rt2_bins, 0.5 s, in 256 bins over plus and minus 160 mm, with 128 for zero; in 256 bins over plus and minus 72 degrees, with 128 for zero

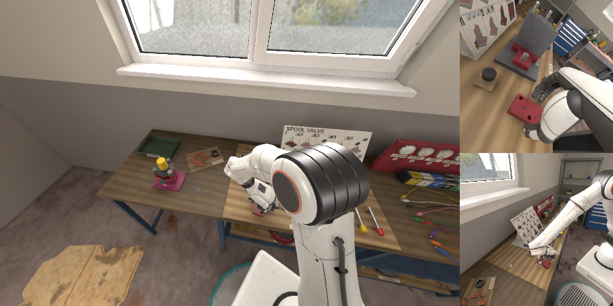R 391 279 52, 0 0 -100, 25 -97 1, 67, tips 21 22 177, 33 111 178, 9 110 178, -14 58 94, -31 55 85. Base. Camera 6 204 807, 56 39 -73, 58 -82 0

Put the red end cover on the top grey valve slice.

0 128 128 115 128 128 128 130 128 128 128 128 128 128 128 128 128 128 128 128 128 128 128 128 128 128
